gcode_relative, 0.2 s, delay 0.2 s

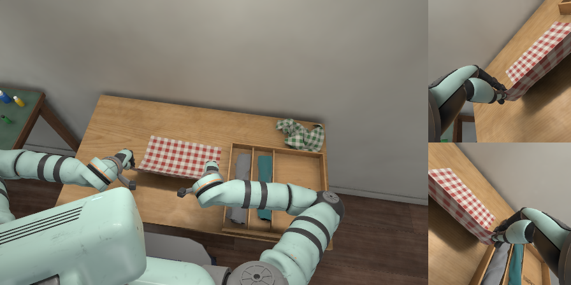R 363 -111 147, 0 0 -100, 100 0 0, 0, tips 14 41 104, 18 46 107, 4 30 100. L 364 150 147, 0 0 -100, -100 0 0, 0, tips 13 -42 103, 19 -44 106, 4 -35 103. Base. Camera 52 -138 985, 47 3 -88, 14 -99 3

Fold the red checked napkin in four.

T1 G91 G1 X3.6 Y-0.2 Z-1.9 A0.2 B0.6 C0.0 S0.0
T2 G91 G1 X4.2 Y-0.2 Z-1.9 A-0.1 B0.5 C0.0 S0.0
